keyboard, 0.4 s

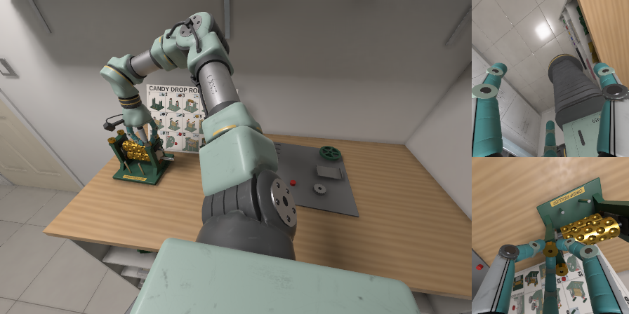R -324 415 533, 0 100 -1, -44 1 90, 20, tips 0 -18 147, 16 10 147, -15 10 147. L -422 149 -22, 0 100 0, 18 0 98, 142, tips 0 82 147, 71 -41 147, -71 -41 147. Base. Head -80 42. Camera 581, 0 67 74, 100 0 0

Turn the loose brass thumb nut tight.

R> f1 e51 x16 thumb 0 7 -3 index -7 -4 -5 middle 7 -4 -5
